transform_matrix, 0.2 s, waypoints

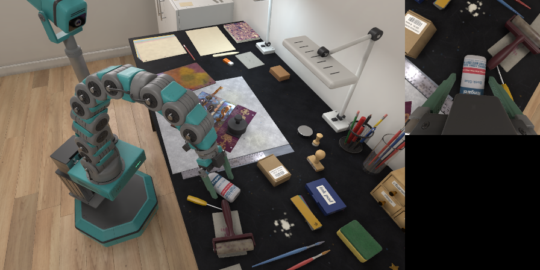R 645 -8 782, 43 -9 -90, -21 -98 0, 80. Camera 772 -427 1513, -29 60 -75, 90 44 1
matrix: 0.877 -0.215 0.430 0.645 -0.192 -0.977 -0.095 -0.008 0.440 0.000 -0.898 0.782; gripper: 0.080

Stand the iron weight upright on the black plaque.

matrix: 0.877 -0.214 0.429 0.645 -0.192 -0.977 -0.095 -0.007 0.440 0.001 -0.898 0.782; gripper: 0.073
